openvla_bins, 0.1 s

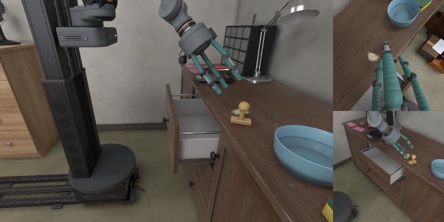R 192 -87 546, 58 81 -2, -17 9 -98, 66. Base. Camera 1090, 1 -90 -44

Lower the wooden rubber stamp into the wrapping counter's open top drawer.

129 129 128 128 128 128 131 128 128 128
